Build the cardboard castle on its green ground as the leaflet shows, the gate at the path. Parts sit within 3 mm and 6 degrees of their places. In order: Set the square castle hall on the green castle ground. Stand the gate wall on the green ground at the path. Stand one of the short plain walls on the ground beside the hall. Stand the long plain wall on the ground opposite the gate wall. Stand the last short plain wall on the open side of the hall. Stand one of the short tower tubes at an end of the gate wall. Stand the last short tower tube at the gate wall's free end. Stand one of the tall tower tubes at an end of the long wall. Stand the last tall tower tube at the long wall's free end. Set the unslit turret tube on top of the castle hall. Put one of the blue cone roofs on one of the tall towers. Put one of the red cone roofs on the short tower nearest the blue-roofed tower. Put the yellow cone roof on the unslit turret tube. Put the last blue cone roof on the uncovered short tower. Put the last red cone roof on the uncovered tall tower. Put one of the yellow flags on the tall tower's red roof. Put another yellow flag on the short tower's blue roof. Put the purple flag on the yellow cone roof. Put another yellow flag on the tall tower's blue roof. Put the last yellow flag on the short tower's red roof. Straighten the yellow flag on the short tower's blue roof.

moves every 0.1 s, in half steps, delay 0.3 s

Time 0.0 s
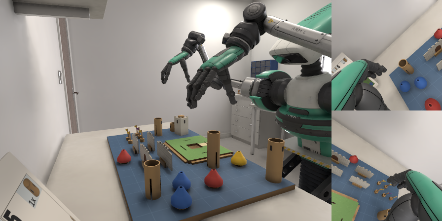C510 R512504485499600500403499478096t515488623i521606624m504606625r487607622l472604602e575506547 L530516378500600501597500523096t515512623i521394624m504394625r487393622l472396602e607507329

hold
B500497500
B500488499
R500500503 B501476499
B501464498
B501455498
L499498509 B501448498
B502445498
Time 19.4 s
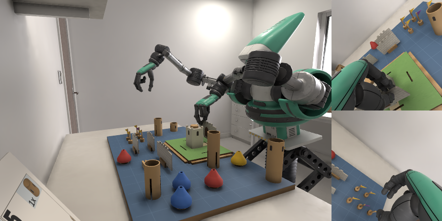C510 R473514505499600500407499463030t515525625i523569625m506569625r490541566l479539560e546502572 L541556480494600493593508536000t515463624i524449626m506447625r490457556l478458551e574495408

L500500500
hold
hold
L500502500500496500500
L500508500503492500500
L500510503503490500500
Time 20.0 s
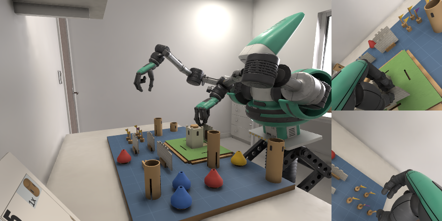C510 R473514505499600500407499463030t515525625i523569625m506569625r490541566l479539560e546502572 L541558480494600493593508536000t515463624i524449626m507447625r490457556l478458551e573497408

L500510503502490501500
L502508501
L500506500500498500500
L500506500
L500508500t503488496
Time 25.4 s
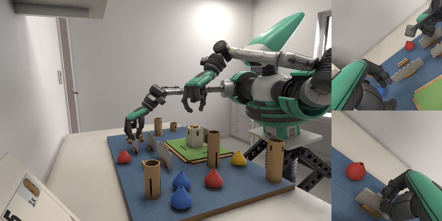C510 R464562458491600497407491463000t515540624i524555625m506555625r490540562l479539556e540521539 L525530426500600501593499536029t515475624i523431626m507431625r490460566l479461559e606499374

Rr500501497l500501498
hold
R500488500
R502470501
R506442502500496500500r499501499l500501499
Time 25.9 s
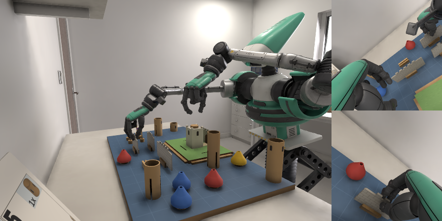C510 R464562458491600497407491464000t515540624i524555625m506555625r491541558l479540552e540521539 L525530426500600501593500536029t515475624i523431626m507431625r490460566l479461560e606500374

R515416506500488500500e500460517
R538408515501472498500
R569418530502448497500
R594440541502428497500i499494498r500501499l500501500
R608468549501416498500
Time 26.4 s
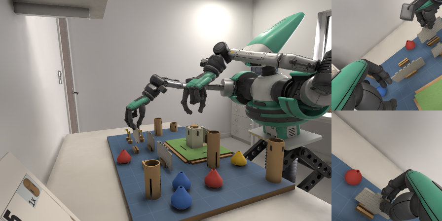C510 R466548459491600497410491457000t515540624i524555625m506555625r490542556l479541551e539516540 L525530426500600501593499536029t515475624i523431626m507431625r490460566l479461560e606500374

R612492549500412497500e515526592
R615510549501412496500
R615522549501410496500
R615530549498410496500
R606542545497416498500
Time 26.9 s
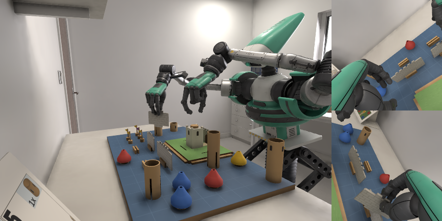C510 R492538470495600494458492410000t515540624i524554625m506554625r490543556l478542551e541516564 L525530426500600501593499536029t515475624i523431626m507431625r490460566l479461560e606500374

R593558538497428498500e518540533
R567564526498448496500
R534556515500472497500
R513538507
R504520501501498498500
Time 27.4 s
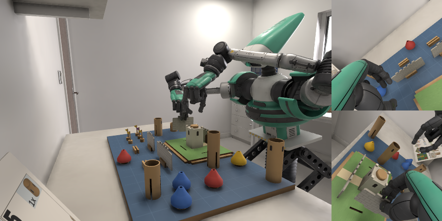C510 R520549482500600491529491405000t515540624i524554625m506554625r490543556l478542551e547527577 L525530426500600501593500536029t515475624i523431626m507431625r490460566l479461560e606500374

R503508500
hold
hold
hold
R497508500498500496500
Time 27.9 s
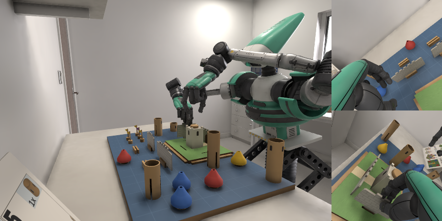C510 R523556483501600491536492407000t515540624i524554625m506554625r490543556l478542551e548531579 L525530426500600501593500536029t515475624i523431626m507431625r490460566l479461560e606500374

R496514502496502495500
R499516502
R500514500
hold
R500502500
hold
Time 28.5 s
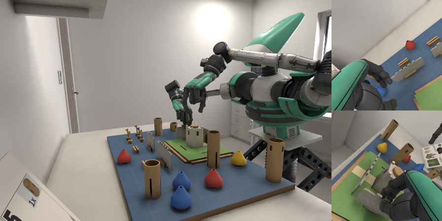C510 R522559483504599490535489407000t515540624i524554625m506554625r490543556l478542551e549533580 L525530426500600501593500536029t515475624i523431626m507431625r490460566l479461560e606500374

hold
R502504501 L486506505
R503510500 L469514509499500502500
L445532517498500503500
L426550523499500504500
L416562528498500506500
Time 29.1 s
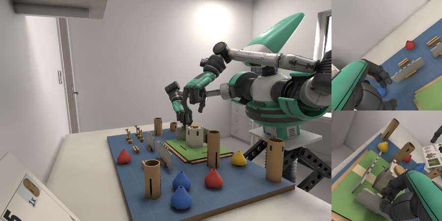C510 R522560483503599490535489407000t515540624i524554625m506554625r490543556l478542551e549534580 L524531426500600501593500536029t515475624i523431626m507431625r490460566l479461560e605500374

R500500500 L413566528497498508500
L416566528e441516544
L422562525498500506500
L443548518
R500500500 L466534510499500504500
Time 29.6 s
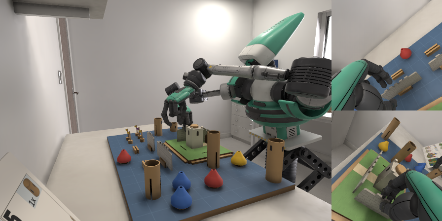C510 R522561483503599490535489407000t515540624i524554625m506554625r490543556l478542551e549534580 L505544432497600498593503536029t515475624i523431626m507431625r490460566l479461560e591503382

Rt502511496i498494497m500495498 L485516504499500504500
hold
L502500501
hold
Rt501508497i499495498m500496498 L500502500t500497500i500504500m499503500
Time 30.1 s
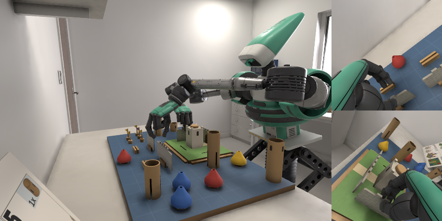C510 R522561483503599490535489407000t515540624i524554625m506554625r490543556l478542551e549534580 L492556436494600497593507536029t515475624i523431626m507431625r490460566l479461560e582507390

R500498500t500503499i500498499m500499499 L500518500t500495500i500506500m499505500
Rt500499500i500501500m500501500 L502534501i500507500m500505500
R500496500t500499500i500502500m500502500 L502542501502500501500t499496500i500507499m500505500
Rt500498500i500502500m500502500 L500538500t499496500i500507499m500505500
Rt500498500i500502500m500502500 L500524500t500496500i500506500m500505500
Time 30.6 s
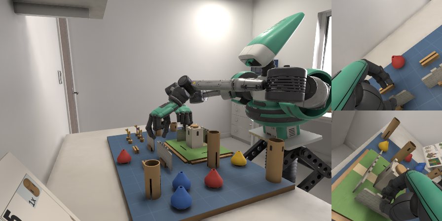C510 R522561483503599490535489407000t515539624i523554625m507555625r490543556l478542551e549534580 L492557436493600497593507536024t516473624i523434626m506433625r490460566l479461560e582508389

R502496501t500494500i500506500m500506500r500499501l500499501 Lt500496500i500504500m500505500
R502480501t500489500i500511500m500511500r500497503l500500503 Lt500496500i500505500m500505500
R500462503502504501500t500489500i500511500m500511500r500498506l500499504 Lt500496500i500506500m500505500
R494450518503524500500t500492500i500507501r500499504l501497504 Lt500495500m500505500
R489450536505546496500r500500503l501498505e522466545 Lt500495500m500505500
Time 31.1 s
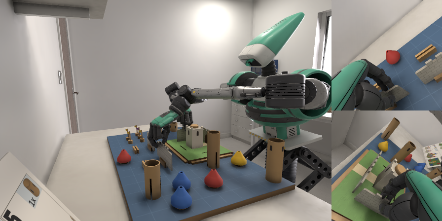C510 R522561483503599490535489407007t515536624i524558625m507558625r490542556l478542551e549534580 L492565436493600498593507536010t515467624i523443626m506441625r490460566l479461560e582512389

R483460554507564497500r500500502 Lt500498499m500501499
R479470564507576497500r500500502 Lt500494497i499505498m500502498r500500498l500500499
R476476567507582497500r500500502l500500502 Lt501489496i498507497m500503497r500500497l501500497
R476476567507584497500r500500502
R479476566507584497500r500500502 Lt501489497r500500497l501499497
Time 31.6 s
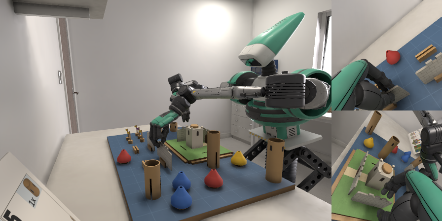C510 R520549490502600492506492400029t515525624i524569626m507569625r490540562l479539558e553527588 L492565436493600498593507536001t515464625i524447626m506447626r490460566l479461560e582512389

R479476566507584500500r500500502 Lm499503499r500500497l501499497
R478476565507582500500
R478480561506576499500 Lr500500497l500500498
R483490547504560501500e506486505
R491498530503540502500e505488504 Li499507497r500499497l500500498
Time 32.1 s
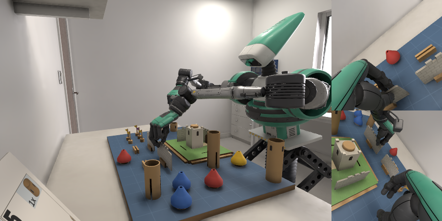C510 R514543508499600497434497425029t515525624i524569626m507569625r490540565l478539560e564521601 L492565436493600498593507536000t515462624i524448626m506447624r490460562l479460556e582512389

R497500515503520500500
hold
Lr499499498l500499499
hold
L500496500
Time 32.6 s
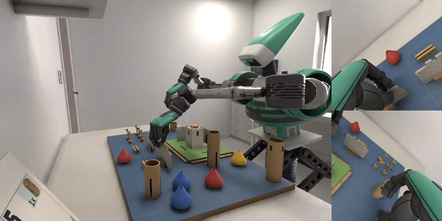C510 R510540519498600500407498463029t515525624i524569626m507569625r490540566l478539560e567518603 L492565436493600498593507536000t515462624i524448625m506447625r491459558l479460553e582512389

R500500500 L500484500
L502466501r500498499l500499499e500480503
L507446510e502470504
L515434523498500499500
L532446551
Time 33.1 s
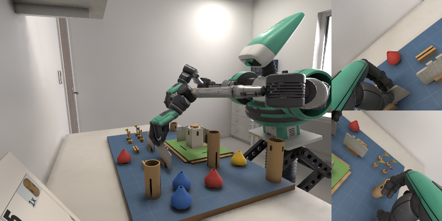C510 R510541519499600500407499463029t515525624i524569626m507569625r490540566l478539560e567518603 L492563436493600498593507536000t515463624i525448625m506447625r490458556l478459552e582511389

L550470578498500499500
L558496591496498499500
L558512591e473488540
L554522586e474488543
L547526576498500499500
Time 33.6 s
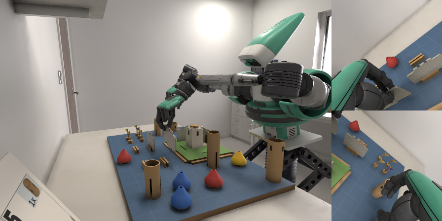C510 R510540519499600500407499463029t515525624i524569626m507569625r490540566l478539560e567518603 L500551449493600497593508536000t515463624i524449625m506447625r490457556l478458551e581505392

L532526551
L517522525500500497500
L507514510t502489496m500504498
L503506502
L502502501
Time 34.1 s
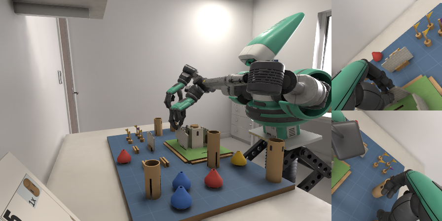C510 R510541520499600500407499463029t515525624i524569626m507569625r490540566l478539560e567518603 L511557468494600494593508537000t515463624i524449625m506447625r490457556l478458551e574503402

hold
hold
hold
L500502500496494499500
L499506502494490498500
L499508504492488497500
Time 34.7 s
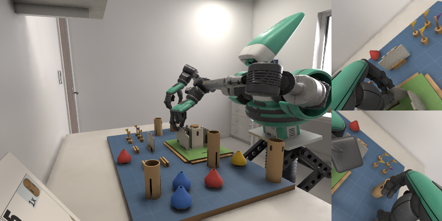C510 R510541519499600500407499463029t515525624i524569626m507569625r490540566l478539560e567518603 L512559469495600495593507537000t515462624i524449625m506447625r490457556l478458551e574504403

L499510502492488497500
L500508500
L500506500
L501506498
L500506500
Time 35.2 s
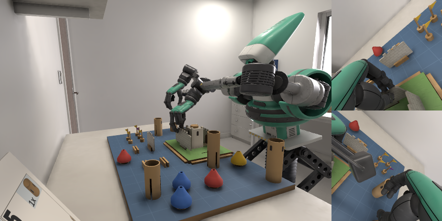C510 R510541520499600500407499463029t515525624i524569626m507569625r490540566l478539560e567518603 L512561469497599489589507545000t515462624i524449625m506447625r490457556l478458551e571504408

L500504500
hold
hold
hold
L502506501
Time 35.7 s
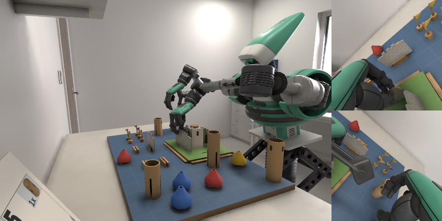C510 R510541519499600500407499463029t515525624i524569626m507569625r490540566l478539560e567518603 L512562469497599489589507545000t515462624i524449625m506447625r490457556l478458551e571505408

L503512500499498502500
hold
L500502500t503489496i497507497
hold
hold
Lt502491498i499505499m500503499
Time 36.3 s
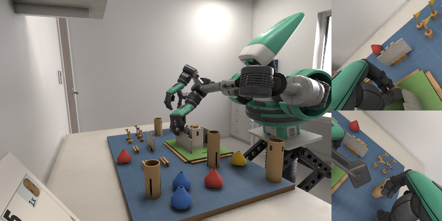C510 R510541519499600500407499463029t515525624i524569626m507569625r490540566l478539560e567518603 L512564469497599488589508545000t515462624i524449625m506447625r490457556l478458551e571506408

L500498500t501497499i500502499m500501499
Lt500501500i500499500m500499500
L500498500t500501500m500499500
Lt500502500i500498500m500498500
L503494500t500502500i500497500m500497500
L503476500t500505500i500493500m500493500r500501501l500501501
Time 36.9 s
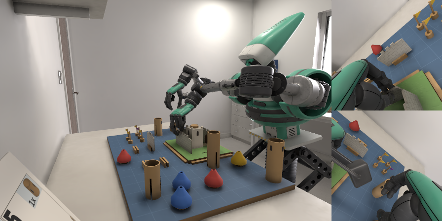C510 R510541519499600500407499463029t515525624i524569626m507569625r490540566l478539560e567518603 L512564469497599488589508545001t515464624i524448625m506446625r490457556l478458551e570506408

L500458500t500509500i500488500m500490500r500501502
L498448499t500506500i500489500m500491500r500502506l501502505e507472500
L500450500r500501504l501501504
L502470501r500501507l501502504
Lr500501505l501502503
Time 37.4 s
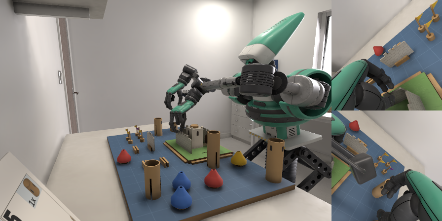C510 R510541519499600500407499463029t515525624i524569626m507569625r490540566l478539560e567518603 L512559469497599488589508545014t515469624i523441625m506439625r490458557l478459551e571504408

Ll501501503
Lr500500502
L500496497t500503500i500497500m500497500r500500501
L499482492t500509500i500491500m500492500l500499501
L497466480t500514500i500486500m500487500
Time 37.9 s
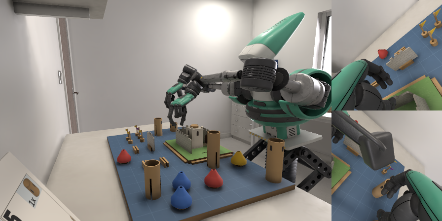C510 R510541519499600500407499463029t515525624i524569626m507569625r490540566l478539560e567518603 L512553469497599488589508545024t515473624i524434625m506434625r490460565l479462558e572500408

L488460449503496500500t500517500i500483500m500483500
L478466415506494499500t500514500i500486500m500486500l500500501
L473480391506492499500i500492500e540502435
L471496383504492501500e544504436
L470504382504490501500
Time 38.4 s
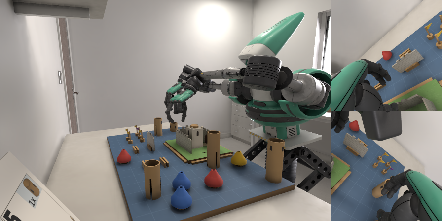C510 R510541520499600500407499463029t515525624i524569626m507569625r490540566l478539560e567518603 L510547463497599489588508546050t515485624i524420625m506421625r490460566l479461559e574499405

L470508382504490498500
L471510383504492498500
L470508382504492501500
L470508382504490501500e528510471
L471510383503490500500
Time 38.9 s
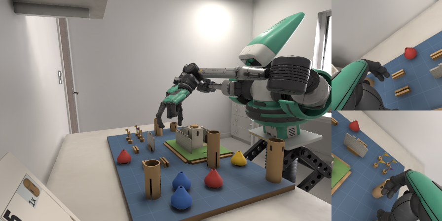C510 R510541519499600500407499463029t515525624i524569626m507569625r490540566l478539560e567518603 L503545433499600493584505554066t515494624i524413625m506412625r490460566l479461560e585502389

L470508384503492500500
L470508384504492501500
L472508386504492501500
L473510397503492500500e497506500
L481510424503494500500
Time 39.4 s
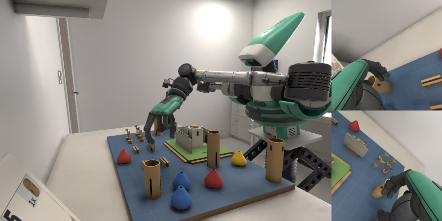C510 R510541519499600500407499463029t515525624i524569626m507569625r490540566l478539560e567518603 L495548401500600497580502560067t515494624i524413625m506412625r490460566l479461560e592506381

L487510453502496501500
L495508479
L498502496
hold
hold
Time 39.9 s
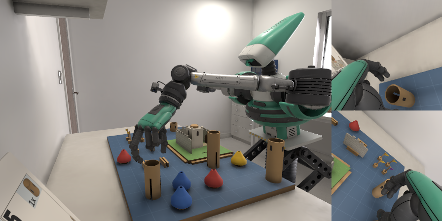C510 R510541519499600500407499463029t515525624i524569626m507569625r490540566l478539560e567518603 L489551377501600501576499565067t515494624i524412625m506412625r490460566l479461560e592509380

hold
hold
R491498481499500502500 L503514500t500494500i500505500m500505500
R479498460 L504528501
R463508431500500503500 L503536500498498499500i500505500m500505500
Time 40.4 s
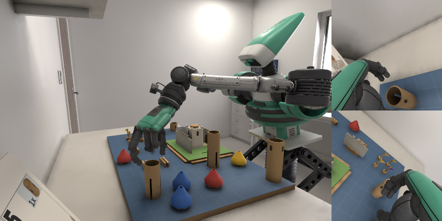C510 R510541519499600500407499463029t515525624i524569626m507569625r490540566l478539560e567518603 L489552377500600501576499565067t515494624i524412625m506412625r490460566l479461560e592509380

R448518408499500504500 L501532498t500496500i500505500m500505500
R441524393498500506500 L500520500500500500500t500496500i500505500m500505500
R442526389498500506500e438504408 L500506500t500496500i500505500m500505500
R442526389496500505500e445502401 Lt500496500i500505500m500505500
R441524391496500505500e453506397 Lt500496500i500505500m500505500
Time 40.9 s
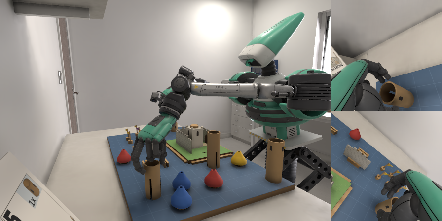C510 R501543503497600499407497463029t515525624i524569626m507569625r490540566l478539560e556519592 L489559377501600500575500566053t515488624i524419625m506419625r490460566l479461560e592512380

R441526391497500508500e463508397 Lt500496500i500505500m500505500
R445526399e473506401 Lt500496500i500505500m500505500
R459522423498500506500e485506425 Lt500496500i500505500m500505500
R475520452 Lt501500500i500501500m501500500
R488510479 Lt501495499i500502499m500501499l500500499
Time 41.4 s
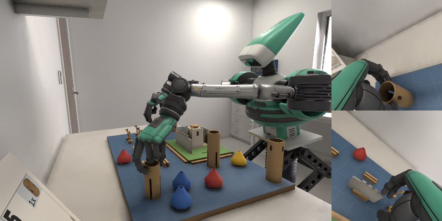C510 R485550473493600498407493463029t515525624i524569626m507569625r490540566l478539560e542520565 L489559377501600500575500566040t515482624i524427626m506427625r490460566l479461560e592512380

Lt501490498i499503499m500502499r500500497l500500498
Lt501487498i499505499m499505499l501500497
Lt500489498i499506499r500500497
R500502500t500503500i500496500m500497500 Lt500489499i500507499m500506499r500500497l501499497
R500516500497500500500t500505500i500494500m500495500 Lr500500497
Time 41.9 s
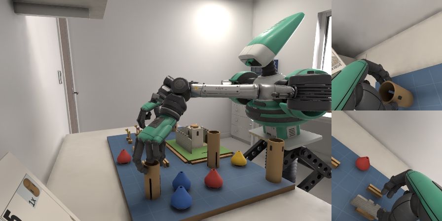C510 R480553465492600497407491463029t515525624i524569626m507569625r490540566l478539560e539521553 L489559377501600500575500566038t515481624i524428625m506428625r490460564l478461558e592512380

R502532501i500494500 Lr500500497l500500498
R502538501t500504500i500494500m500495500 Lt501488498i499506499r500500497l500500498
R500536503t500504500i500494500m500495500
R502522501t500504500i500494500m500495500 Lr500499497l500499498
Rt500504500i500493499m500495500
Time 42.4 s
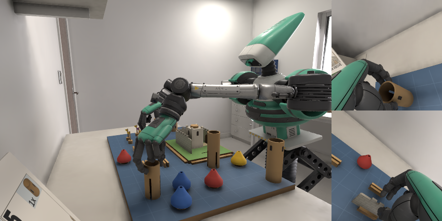C510 R480558465491600496408490463020t515529624i524563626m507565625r490540566l478539560e540524554 L489559377501600500575500566037t515481625i524429625m506429625r490460560l479460555e592512380

R501500498t500504500i500493499m500495500
Rt500504500i500494500m500495500 Lm500505498r499499499l500499499
Rt500504500m500495500
Ri500499500m500495500
Ri499497499m500499500 Lr500499499l500499499
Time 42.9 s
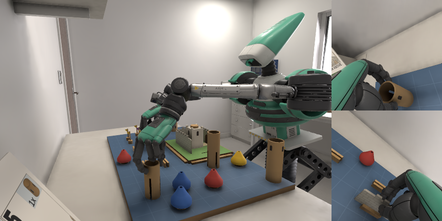C510 R480562465491600496408490463006t515535624i524553625m507557625r490540566l478539560e540526554 L489559377501600500575500566037t515480625i524429625m506429625r490459557l479460552e592512380

Rt501506498i499495498m499499499r500500499l501500499
R500496500t501511496i498493497m499497497r500500497l501500497
R500480500t501511496i498493497
R502458501t501512496i498492497m500496498r500500497
R508434499500494500500r500500497l501500497e498466499
R517414493501486498500
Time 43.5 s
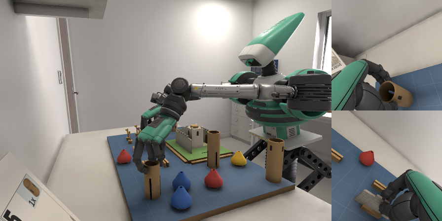C510 R480562465491600496408490463000t515537624i524552626m506553625r490540565l479539559e540526554 L489559377501600500575500566037t515480625i524429625m506429625r490458556l478458551e592512380

R541406485501470498500r500500497
R566412476501450498500r500501497l500500498
R587428469501434498500
R599448463502422497500
R607468459501418498500r500501498l500501498e500502497
